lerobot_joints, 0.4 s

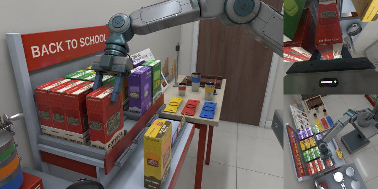R joints -6 50 10 55 28 66 -81, 726 251 250, 6 57 -82, -99 11 0, 54. Torso joints 541. Base. Camera 451 785 478, 27 -90 -35, -96 -28 -2
{"j1.pos": -6.3, "j2.pos": 50.3, "j3.pos": 9.7, "j4.pos": 55.0, "j5.pos": 28.2, "j6.pos": 66.2, "j7.pos": -81.4, "grip.pos": 49, "t1.pos": 541.5, "forward.pos": 0.0, "left.pos": 0.0, "turn_left.pos": 0.0}

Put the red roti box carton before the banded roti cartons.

{"j1.pos": -6.3, "j2.pos": 50.3, "j3.pos": 9.8, "j4.pos": 55.2, "j5.pos": 28.1, "j6.pos": 65.9, "j7.pos": -81.5, "grip.pos": 59, "t1.pos": 541.4, "forward.pos": -0.2, "left.pos": 0.0, "turn_left.pos": 0.0}
